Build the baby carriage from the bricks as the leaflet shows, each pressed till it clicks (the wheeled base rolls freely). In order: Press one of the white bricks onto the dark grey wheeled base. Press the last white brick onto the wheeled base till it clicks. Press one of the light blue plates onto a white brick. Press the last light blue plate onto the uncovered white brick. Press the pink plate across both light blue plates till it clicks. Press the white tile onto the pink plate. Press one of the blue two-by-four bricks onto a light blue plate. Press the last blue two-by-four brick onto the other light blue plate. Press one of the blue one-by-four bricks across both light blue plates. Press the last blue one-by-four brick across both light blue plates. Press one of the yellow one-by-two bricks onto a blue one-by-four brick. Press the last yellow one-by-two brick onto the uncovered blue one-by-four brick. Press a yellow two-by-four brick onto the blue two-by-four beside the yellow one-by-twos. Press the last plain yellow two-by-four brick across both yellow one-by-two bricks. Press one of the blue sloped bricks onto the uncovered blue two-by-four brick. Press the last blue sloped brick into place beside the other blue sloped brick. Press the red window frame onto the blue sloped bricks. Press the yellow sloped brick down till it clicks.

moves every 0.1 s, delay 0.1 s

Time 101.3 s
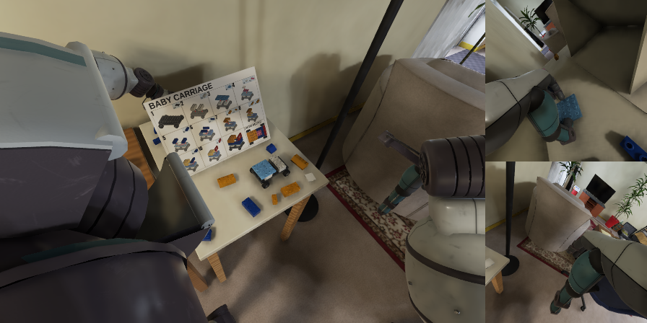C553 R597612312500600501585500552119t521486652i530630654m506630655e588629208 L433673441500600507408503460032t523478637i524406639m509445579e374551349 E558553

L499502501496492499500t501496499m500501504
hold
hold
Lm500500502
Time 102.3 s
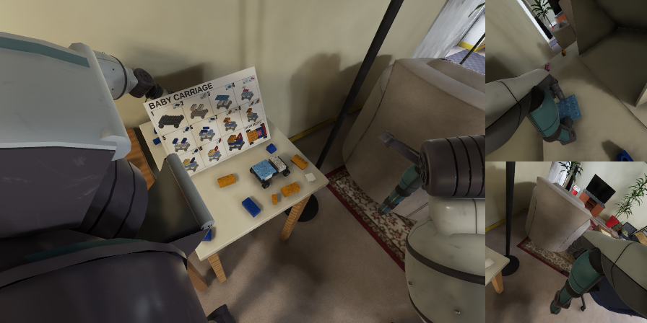C553 R597612312500600501585500552119t521486652i530630654m506630655e588629208 L433673441503600501414503449032t523478636i524405639m509446585e374551348 E558553

L500495500
L500493500t500501501i500501500m500500502
L500494499m500500505
Lm500500506
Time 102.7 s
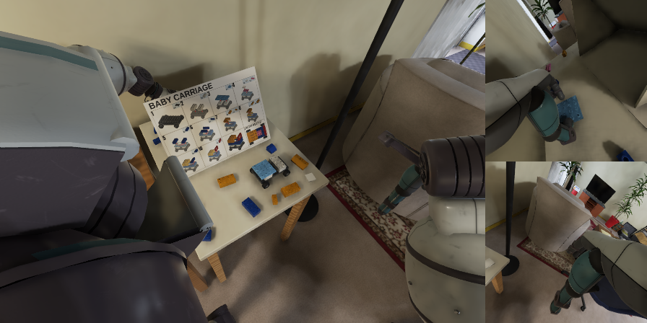C553 R597612312500600501585500552119t521486652i530630654m506630655e588629208 L433671441502600501414503449032t524478638i524405640m509446585e374549348 E558553

L500499500m500500505
Lt500501500m500500504
hold
L500501501500502500500
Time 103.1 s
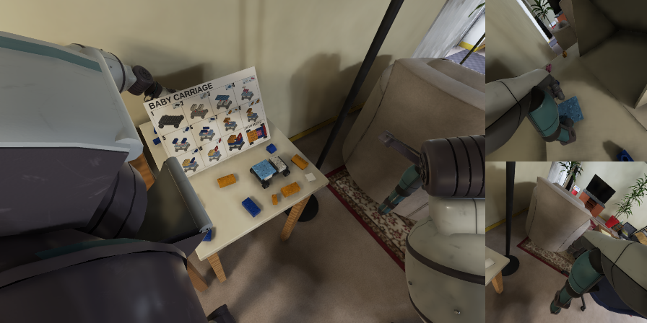C553 R597612312500600501585500552119t521486652i530630654m506630655e588629208 L433670441502600501414503449033t524479638i524405640m509446592e373549348 E558553

L501502501500507500500
L501504502500508500500
L500507501500505500500
L500507501
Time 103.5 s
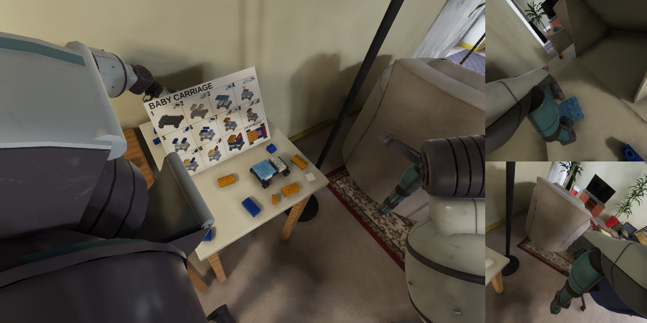C553 R597612312500600501585500552119t521486652i530630654m506630655e588629208 L433672441502600501410503456033t524479638i524405640m509446593e374551349 E558553

L500505500
L500503499
hold
hold
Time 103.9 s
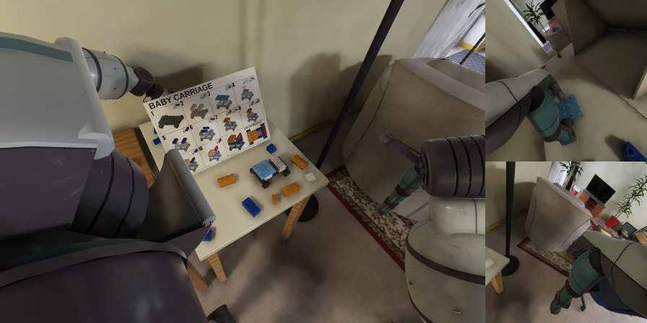C553 R597612312500600501585500552119t521486652i530630654m506630655e588629208 L433674441502600501410503457033t524479638i524405640m509446593e375553349 E558553

hold
Lt500497499i500502499
Lt500495499i500504499m500500497
Lm500500496
hold
Li500505499m500500496
Lt500495499i501506499m500500496
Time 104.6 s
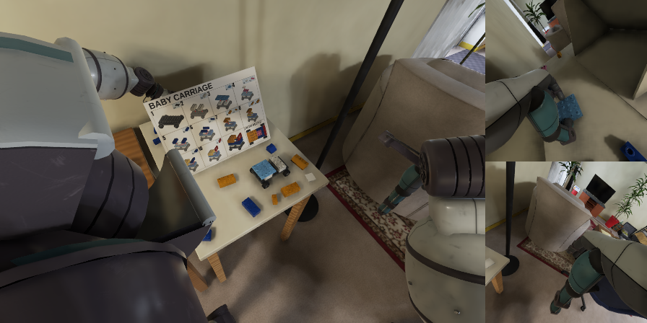C553 R597612312500600501585500552119t521486652i530630654m506630655e588629208 L433674441502600501410503457032t524478638i523405640m509446589e375553349 E558553

Lt500494499m500500496
Li501507499m500500496
L500499500
Lt500492498i501508498m500500497
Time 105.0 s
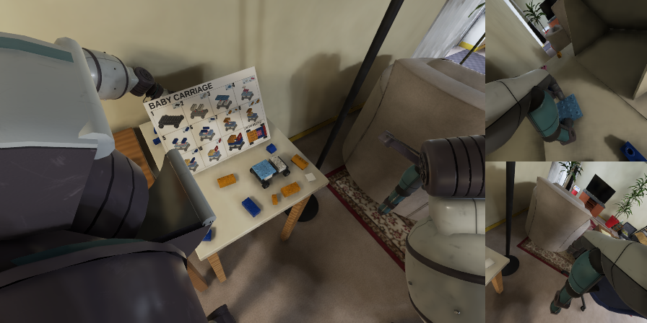C553 R597612312500600501585500552119t521486652i530630654m506630655e588629208 L433674441502600501410503457033t523478638i524405640m509446583e375553349 E558553

hold
Lm500499497
hold
hold
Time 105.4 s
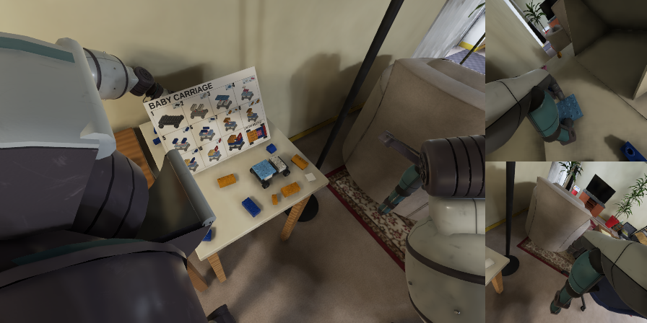C553 R597612312500600501585500552119t521486652i530630654m506630655e588629208 L433673441502600501410503457033t524478638i524405640m509445580e375552349 E558553

hold
L500499500
hold
hold
L500500500
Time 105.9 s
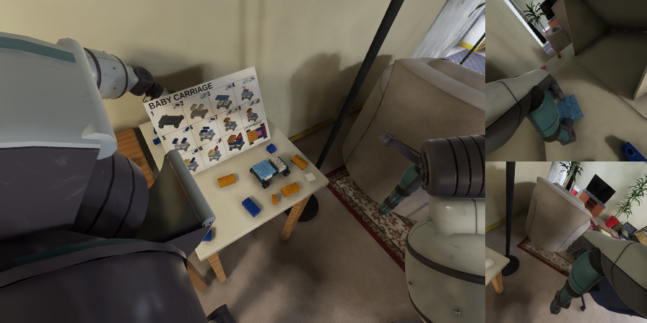C553 R597612312500600501585500552119t521486652i530630654m506630655e588629208 L433673441502600501410503457033t524478638i524405640m509445579e375552349 E558553

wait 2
L500501500
L500502500
L500502500
hold
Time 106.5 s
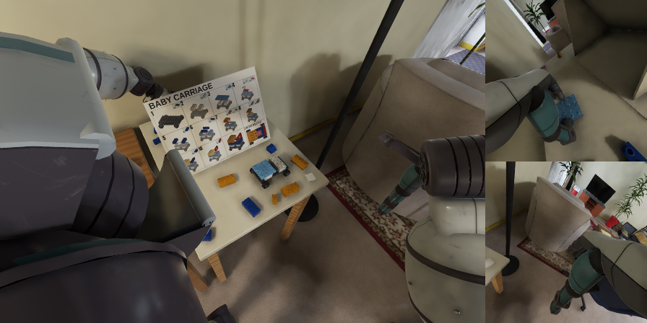C553 R597612312500600501585500552119t521486652i530630654m506630655e588629208 L433673441502600501410503457033t524478638i524405640m509445579e375553349 E558553

hold
Lt500496499i500504499
Lt500501500i500501500
Lt500501501i500499501
Lt499501502i500499502
Lt498501503i499498503
Lt498501503
L500499500i499499502
L500497500t499500501
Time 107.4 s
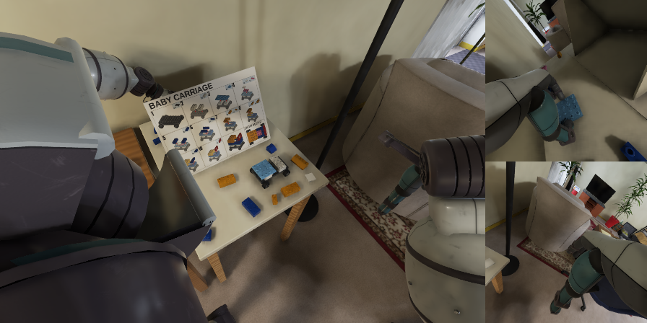C553 R597612312500600501585500552119t521486652i530630654m506630655e588629208 L433673441502600501410503457036t522480641i523403643m509445579e375553349 E558553

L500496501t500500501i500500501
L500495500t501501500i500501499m500500502
L500495500m500501507
Li500500499m500502509
